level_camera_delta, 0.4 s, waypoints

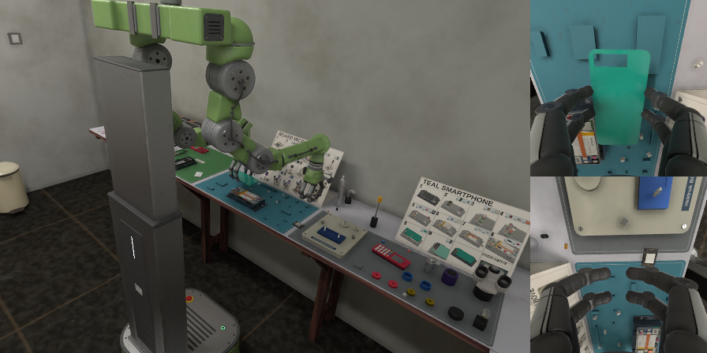R 246 707 1226, -1 100 0, -64 0 -77, 18, tips 19 -17 131, 18 17 131, -18 17 130, -18 -17 131. L -65 743 1484, 1 100 1, 68 -1 73, 71, tips 19 43 147, 18 -44 147, -18 -43 147, -18 43 147. Base. Camera 807, 3 45 89, 100 -7 0

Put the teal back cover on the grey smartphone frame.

R500500500500500500501t500500500i500500500m500500500r500500501 L520494394499496500485t500492499i500514499m500514499r500486499 B500500500
